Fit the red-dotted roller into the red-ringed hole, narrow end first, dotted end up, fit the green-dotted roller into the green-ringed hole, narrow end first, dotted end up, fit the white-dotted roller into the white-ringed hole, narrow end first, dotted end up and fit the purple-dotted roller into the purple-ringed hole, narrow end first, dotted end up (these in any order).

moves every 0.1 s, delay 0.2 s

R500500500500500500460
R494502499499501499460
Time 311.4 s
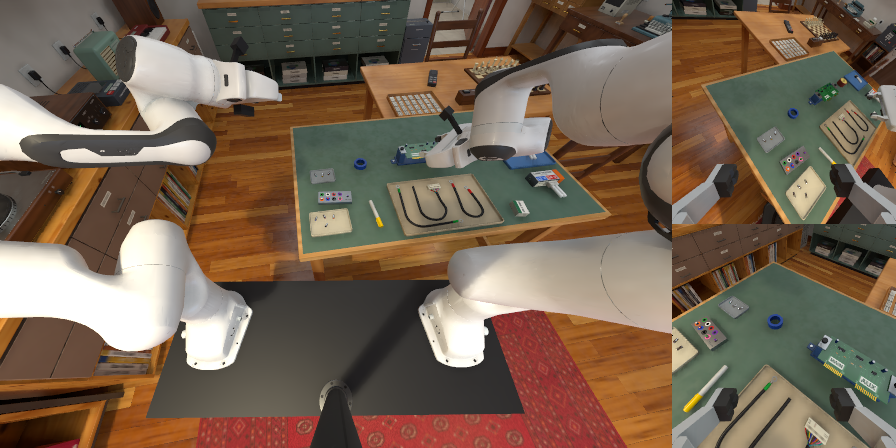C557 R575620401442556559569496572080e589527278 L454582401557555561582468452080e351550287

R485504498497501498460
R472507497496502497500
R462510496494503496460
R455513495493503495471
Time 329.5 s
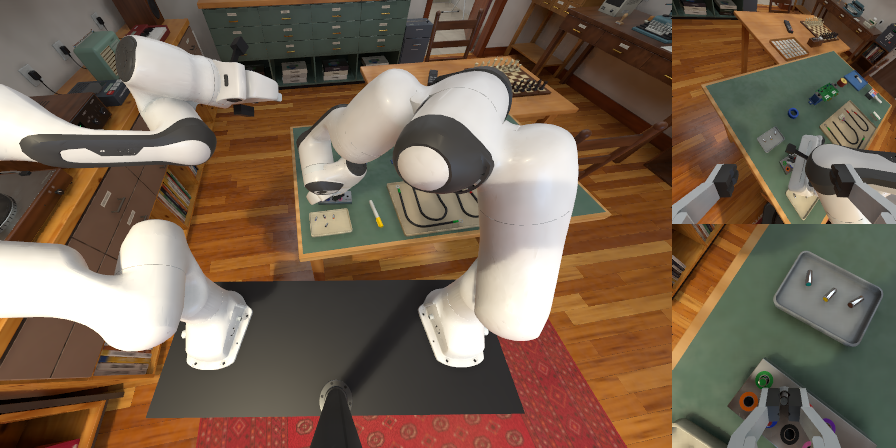C557 R491669396468586541578500562007e542550322 L454582401557555561582468452080e351550287

hold
hold
hold
R500500500500500500510
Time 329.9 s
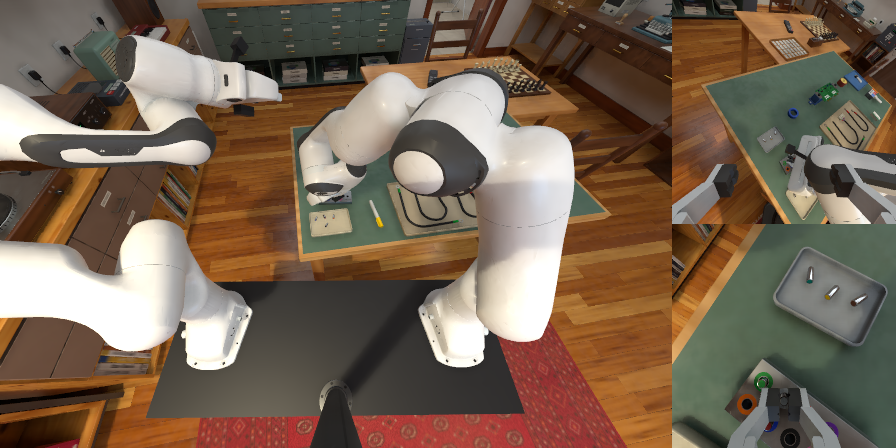C557 R491670396468586541578500562007e541551321 L454582401557555561582468452080e351550287

hold
hold
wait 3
R500497500
R500492500
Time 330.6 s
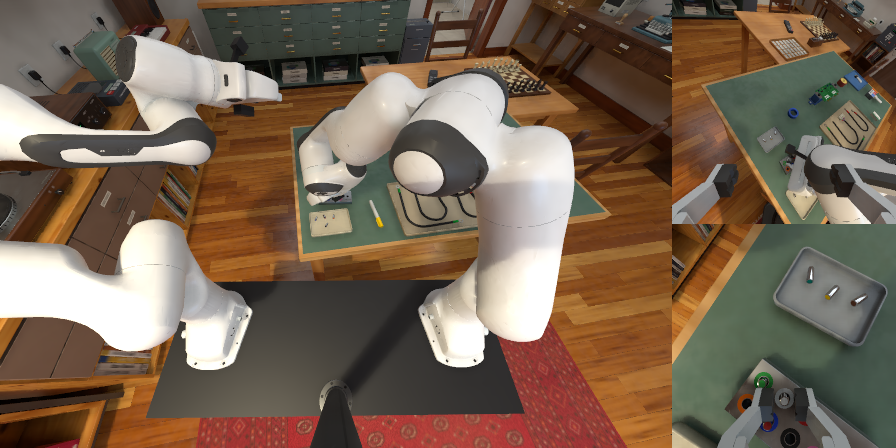C557 R491670396468586541578500562017e541551321 L454582401557555561582468452080e351550287

R501490494500501500500
R501492483499503500500
R500496481499503500500
R500500491
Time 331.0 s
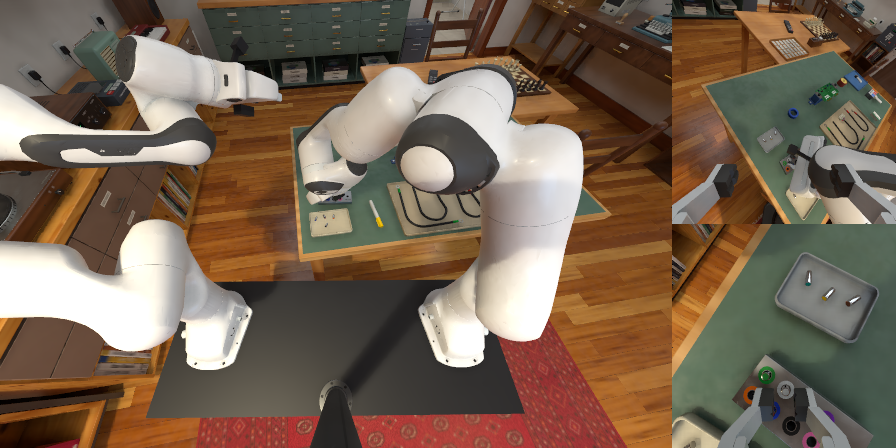C557 R491667394468586541579500561017e543549321 L454582401557555561582468452080e351550287

R501504498
R500505500
R500503500
hold
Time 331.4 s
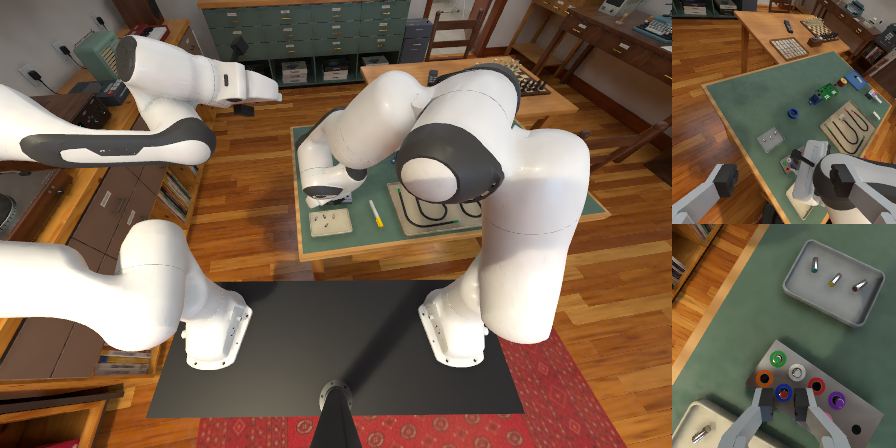C557 R491668390469586541580500559017e541548316 L454582401557555561582468452080e351550288

R500500500
hold
hold
R500503500
R500506500
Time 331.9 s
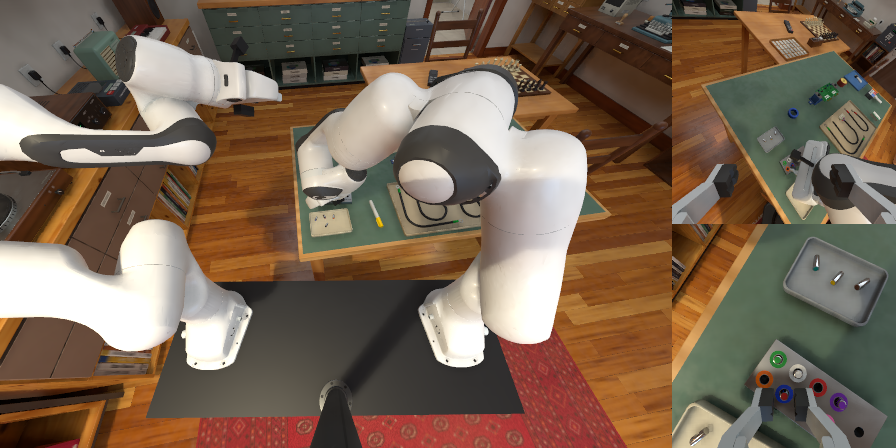C557 R491668390469586541580500560017e541548316 L454582401557555561582468452080e351550287

R500506500
R500503500
hold
hold
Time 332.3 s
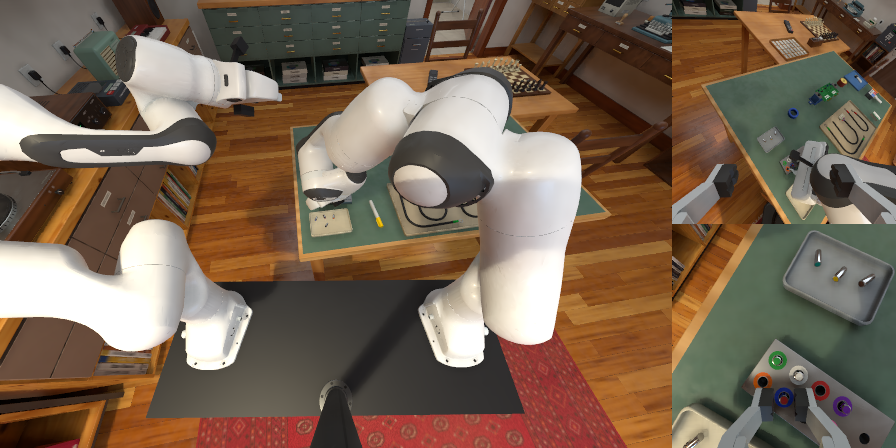C557 R491670390469586541580500560017e539549316 L454582401557555561582468452080e351550287

R500500500500500500483
hold
hold
hold
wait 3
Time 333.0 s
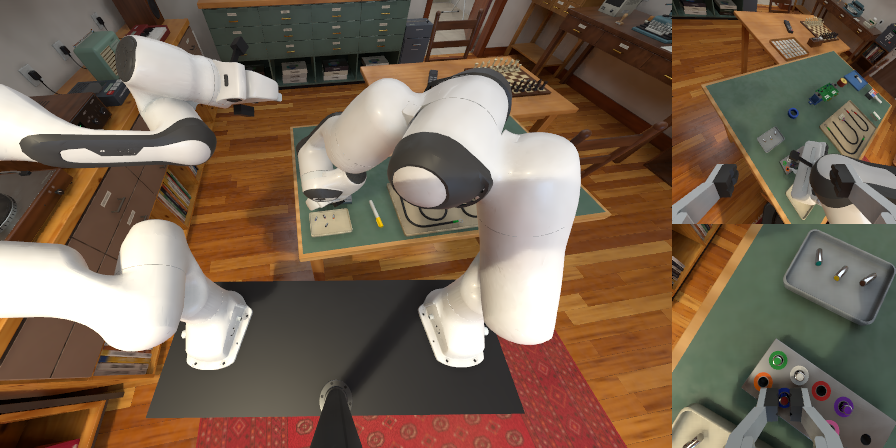C557 R491670390469586541580500560008e539549316 L454582401557555561582468452080e351550287

hold
R501497500
R501494500
R500491500
R501490502
R511492512500498500500
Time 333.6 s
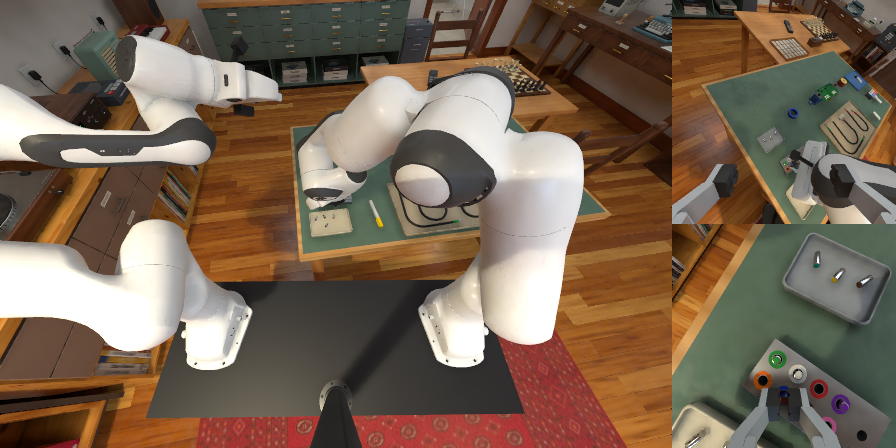C557 R491669390469586541580500560007e540548316 L454582401557555561582468452080e351550287

R520497521500497500500
R516501516500498500500e514499516
R505502504500499500500e504501507
R499503500
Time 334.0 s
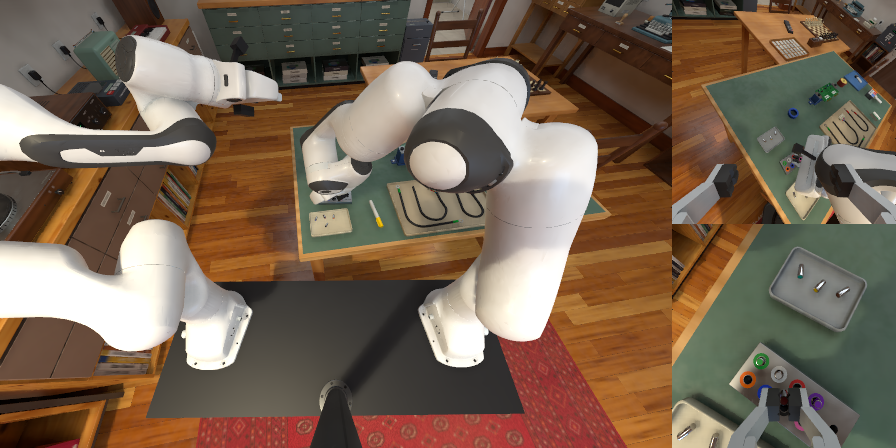C557 R496666395469586541579500561007e546546320 L454582401557555561582468452080e351550287

R500504500
hold
R500501499
hold
